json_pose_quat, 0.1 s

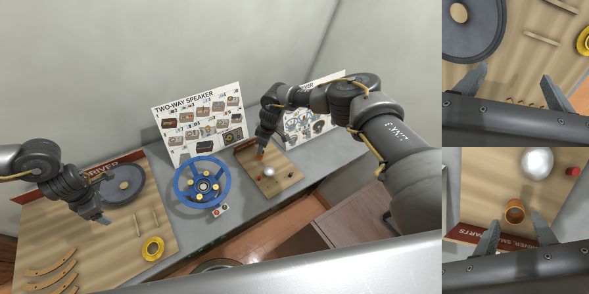R 608 -279 88, -1 0 -100, -79 62 1, 52. L 398 354 132, 0 0 -100, -91 -42 0, 88. Base. Camera 125 -11 762, 61 -9 -79, -15 -99 0
{"right": {"position": [0.608, -0.279, 0.088], "rotation": [0.003, 0.437, -0.900, -0.002], "gripper": 0.052}, "left": {"position": [0.398, 0.354, 0.132], "rotation": [0.002, -0.843, 0.537, 0.000], "gripper": 0.088}, "base": [0.000, 0.000, 0.000]}

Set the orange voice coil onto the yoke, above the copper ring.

{"right": {"position": [0.608, -0.278, 0.086], "rotation": [0.001, 0.436, -0.900, -0.001]}, "left": {"rotation": [0.003, -0.843, 0.537, 0.001]}}
